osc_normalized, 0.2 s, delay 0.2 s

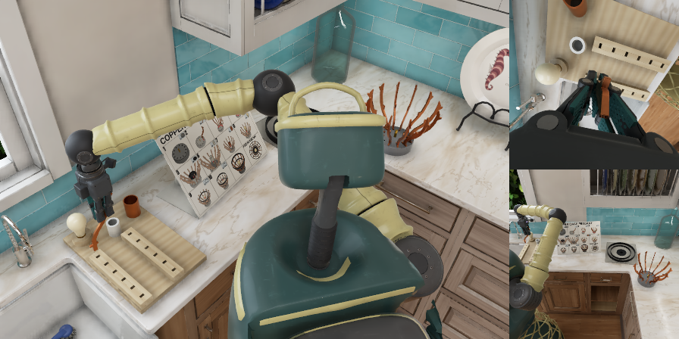R 513 438 193, 0 0 -100, -82 -57 -1, 5. Base. Camera -445 258 1143, 72 -19 -66, -24 -97 1

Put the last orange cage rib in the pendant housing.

[0.005, -0.020, 0.000, 0.003, 0.001, 0.014, 1.00, 0.000, 0.000, 0.000]
